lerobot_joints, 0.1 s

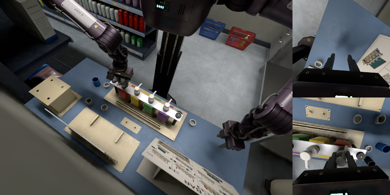R joints 78 44 -108 123 -72 -21 161, 324 -145 139, 0 1 -100, 9 -100 -1, 32. L joints 78 73 -110 94 -59 -5 36, 404 418 97, 0 -1 -100, 97 26 0, 41. Torso joints 890. Base. Camera 703 129 719, -51 -18 -84, -39 92 4
{"right_j1.pos": 78.3, "right_j2.pos": 44.4, "right_j3.pos": -107.5, "right_j4.pos": 122.6, "right_j5.pos": -71.8, "right_j6.pos": -20.9, "right_j7.pos": 161.0, "right_grip.pos": 29, "left_j1.pos": 78.3, "left_j2.pos": 72.9, "left_j3.pos": -110.1, "left_j4.pos": 94.4, "left_j5.pos": -58.9, "left_j6.pos": -5.5, "left_j7.pos": 35.7, "left_grip.pos": 37, "t1.pos": 890.1, "forward.pos": 0.0, "left.pos": 0.0, "turn_left.pos": 0.0}

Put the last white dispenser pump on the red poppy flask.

{"right_j1.pos": 78.3, "right_j2.pos": 44.1, "right_j3.pos": -107.5, "right_j4.pos": 122.5, "right_j5.pos": -71.9, "right_j6.pos": -20.9, "right_j7.pos": 161.0, "right_grip.pos": 42, "left_j1.pos": 78.3, "left_j2.pos": 72.8, "left_j3.pos": -110.1, "left_j4.pos": 94.4, "left_j5.pos": -58.9, "left_j6.pos": -5.5, "left_j7.pos": 35.7, "left_grip.pos": 37, "t1.pos": 890.1, "forward.pos": -0.1, "left.pos": -0.1, "turn_left.pos": 0.0}
